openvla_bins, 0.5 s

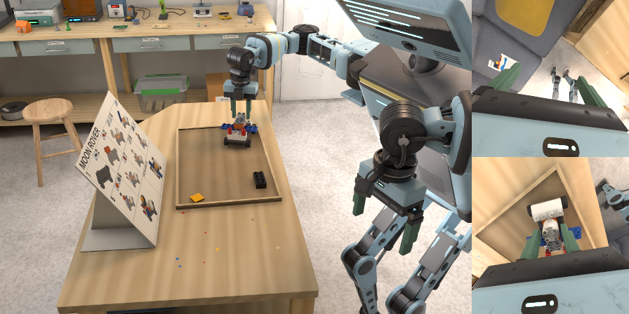R 18 -150 1558, 2 84 54, 97 11 -20, 40. L 267 129 808, 2 84 54, -47 -47 75, 110. Camera 1628, -2 -84 -54

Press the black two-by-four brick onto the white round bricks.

128 113 115 128 128 128 89 128 128 128 128 128 128 255
